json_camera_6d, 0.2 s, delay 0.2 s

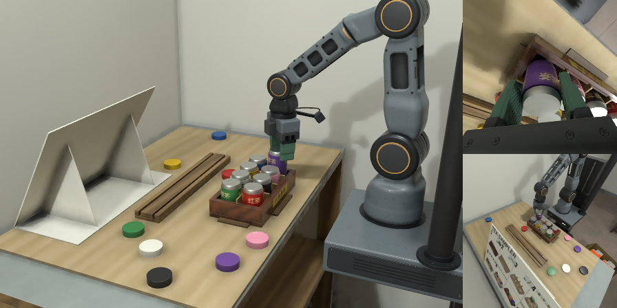R 137 -6 1413, 0 92 38, 35 36 -87, 51. Base. Camera 1444, 0 -93 -38
{"arm": {"position": [0.137, -0.006, 1.413], "rotation": [0.938, -0.133, 0.320, 0.347, 0.356, -0.868], "gripper": 0.051}, "base": [0.000, 0.000, 0.000]}

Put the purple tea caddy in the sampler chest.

{"arm": {"position": [0.137, 0.022, 1.424], "rotation": [0.938, -0.132, 0.320, 0.347, 0.356, -0.868], "gripper": 0.041}, "base": [0.000, 0.000, 0.000]}
